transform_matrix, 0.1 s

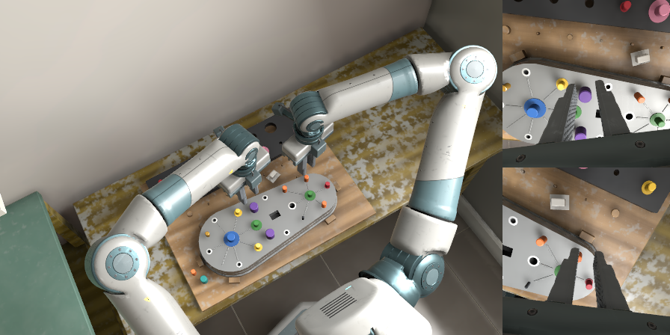R 429 -288 104, 0 0 -100, 0 -100 0, 22. L 477 -127 108, 0 0 -100, 0 -100 0, 28. Base. Camera 37 157 1292, 37 -26 -89, -69 -72 -8
right matrix: 1.000 -0.003 0.002 0.429 -0.003 -1.000 0.005 -0.288 0.002 -0.005 -1.000 0.104; gripper: 0.022
left matrix: 1.000 -0.001 0.002 0.477 -0.001 -1.000 -0.003 -0.127 0.002 0.003 -1.000 0.108; gripper: 0.028
base: 0.000 0.000 0.000

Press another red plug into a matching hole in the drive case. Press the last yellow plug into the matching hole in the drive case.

right matrix: 1.000 -0.003 0.000 0.470 -0.003 -1.000 0.003 -0.320 0.000 -0.003 -1.000 0.107
left matrix: 1.000 -0.001 0.001 0.540 -0.001 -1.000 -0.003 -0.141 0.001 0.003 -1.000 0.114
